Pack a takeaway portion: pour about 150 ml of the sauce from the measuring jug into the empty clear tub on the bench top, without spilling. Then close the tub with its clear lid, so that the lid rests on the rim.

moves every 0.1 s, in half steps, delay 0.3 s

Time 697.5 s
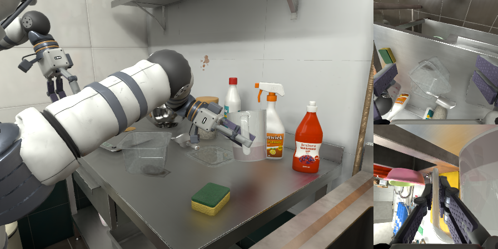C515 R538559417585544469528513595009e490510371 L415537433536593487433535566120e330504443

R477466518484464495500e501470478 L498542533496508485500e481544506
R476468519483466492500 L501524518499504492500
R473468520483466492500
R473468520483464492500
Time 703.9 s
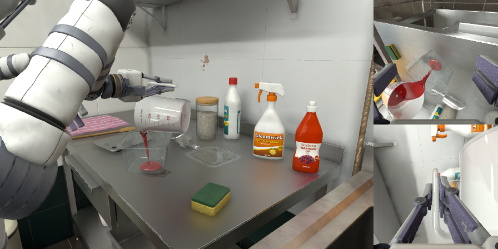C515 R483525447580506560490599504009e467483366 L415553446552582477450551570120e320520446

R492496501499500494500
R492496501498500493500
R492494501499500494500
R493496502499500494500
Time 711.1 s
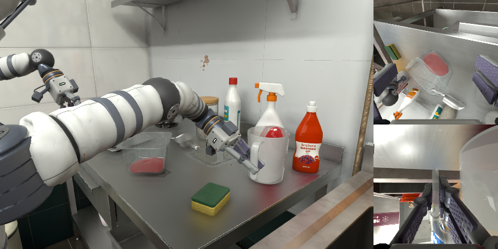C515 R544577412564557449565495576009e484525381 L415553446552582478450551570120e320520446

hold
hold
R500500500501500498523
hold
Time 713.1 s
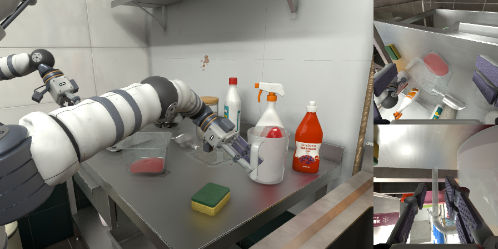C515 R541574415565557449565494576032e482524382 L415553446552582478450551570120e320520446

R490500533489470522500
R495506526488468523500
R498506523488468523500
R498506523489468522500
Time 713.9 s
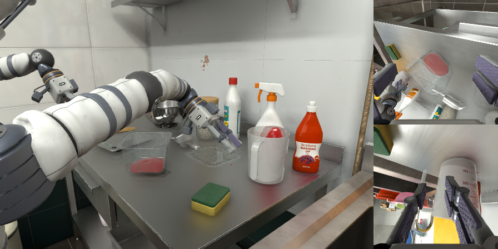C515 R530568429564567463538514592032e475521386 L415553446552582478450551570120e320520446

R498508526490466517500
R498506526491464516500
R498506529491462516500
R498506529492462514500
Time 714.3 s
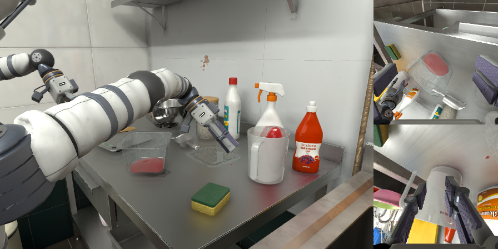C515 R530570434563573472513525596032e476521385 L415553446552582478450551570120e320520446

R497506530492462514500
R496506532493462512500
R497504530494462511500
R497506530494460508500
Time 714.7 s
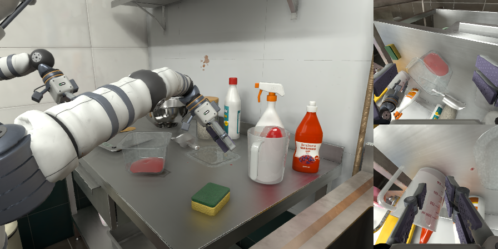C515 R530571439560578482487532594032e477521385 L415553446552582478450551570120e320520446

R496502532494460508500
R495502534495460506500
R495502534495460506500
R496500532496460505500
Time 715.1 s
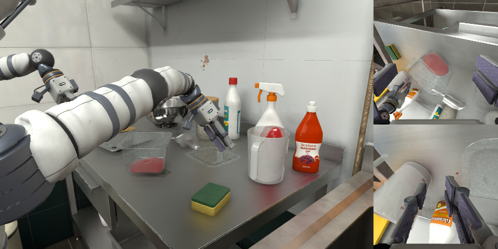C515 R529572445557582494460534585032e478520384 L415553446552582477450551570120e320520446

R495500534496460502500
R495498534497458500500
R495500534497460500500
R496498532497460500500
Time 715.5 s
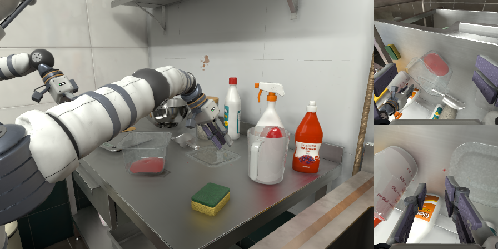C515 R528572451554584506438535570032e479520383 L415553446552582478450551570120e320520446

R496498532497460498500
R496494532498458496500
R496494532498458496500
R496494532499460494500
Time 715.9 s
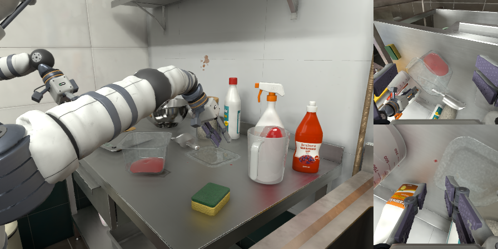C515 R527572458550585518421536550032e480520383 L415553446552582478450551570120e320520446

R496494529500460493500e515504494
R497494528499460492500e514506491
R498494526499460492500
R496498525500460490500
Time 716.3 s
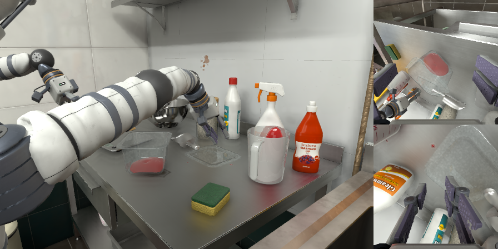C515 R527571464546584530412539526032e481521382 L415553446552582478450551570120e320520446

R498492526500460487500
R499494522500462487500
R497498520498462489500
R497500520500462487500
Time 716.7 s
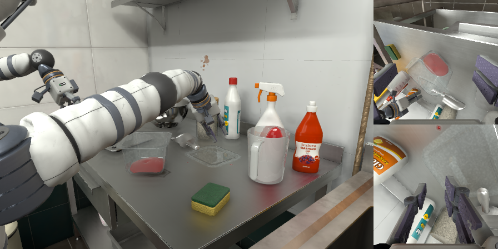C515 R526570469541582541411545501032e483522381 L415553446552582477450551570120e320521446

R498502519499462484500
R498508519500464483500
R500520517502470487500
R499530514503478490500
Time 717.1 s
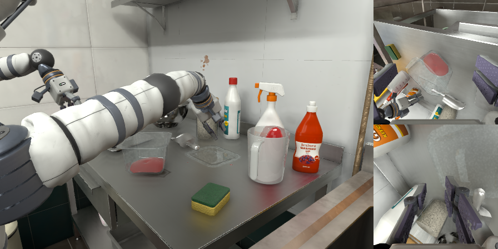C515 R526569473536579550417552478032e485523380 L415553446552582478450551570120e320520446

R501522508502486494500
R500510503
hold
hold
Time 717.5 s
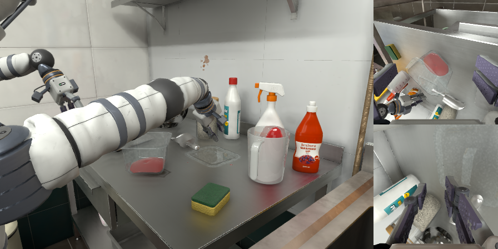C515 R525573477532575557429559462032e486525379 L415553446552582478450551570120e320520446

hold
R501508498500498497468
R504518498496494495500
R505526496496492492500
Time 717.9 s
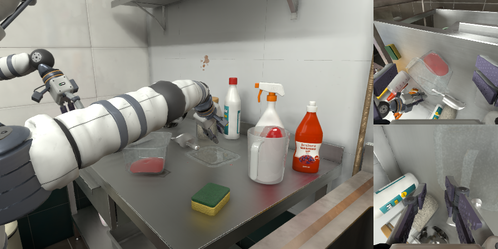C515 R525574477531575559431560460032e487526379 L415553446552582478450551570120e320520446

R505528496494490491500
R504530495494490491500
R501530498495490494500
R501530498
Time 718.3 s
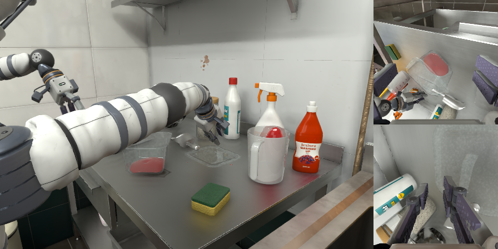C515 R526577477532575558434562457017e487527379 L415553446552582477450551570120e320520446

R500530500
R501526498
R500520500
R500510500
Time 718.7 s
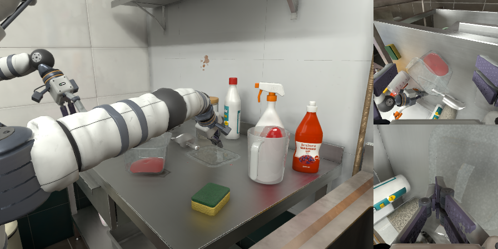C515 R526583476532575558440563451000e488530379 L415553446552582478450551570120e320520446

R500506500
hold
hold
hold
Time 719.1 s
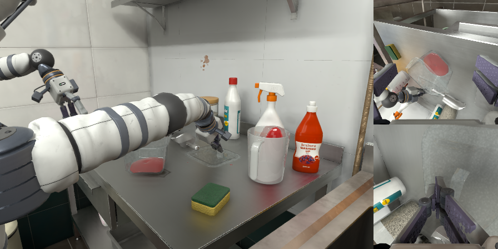C515 R527587476532575558440563451000e488532379 L415553446552582478450551570120e320520446

R493500490493500502500
R486500479485500506500
R481500466477500510500
R480500457474500515500
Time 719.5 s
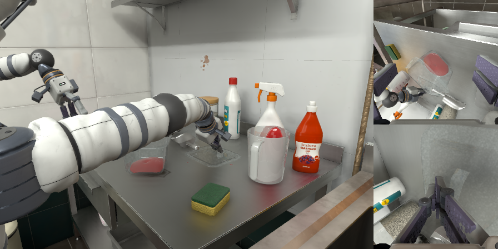C515 R527587476532575558440563451000e487532379 L415553446552582478450551570120e320520446

R478504449470500517500
R476504445470500517500
R476504442468500516500e502496497
R476506442469500514500e502498497
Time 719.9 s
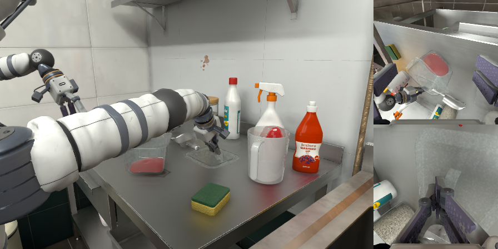C515 R523587470527584548436553444000e488530379 L415553446552582477450551570120e320520446

R478506443471500516500
R480508447474500515500
R484508455476500512500
R486504465481500508500
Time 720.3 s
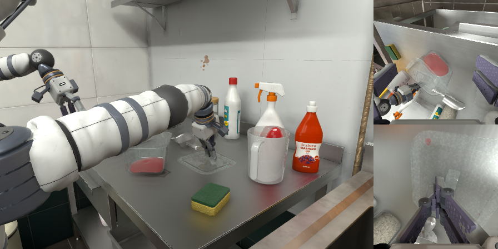C515 R519587460517594531431534436000e488528378 L415553446552582477450551570120e320520446

R491490478
R497474490
R501462498
R500466500
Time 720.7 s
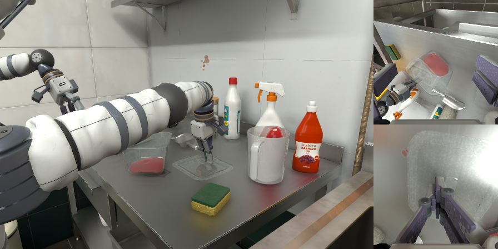C515 R515587452509598517429518432000e488527378 L415553446552582477450551570120e320520446

R500482500
hold
hold
hold
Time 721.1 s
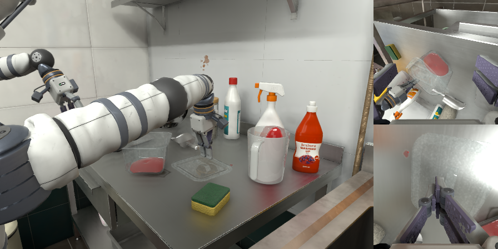C515 R515582450509598515429517432000e488524378 L415553446552582478450551570120e320520446

R491498498498504503535
R484496495495510504500
R479498494494516505500
R480504493494518505500
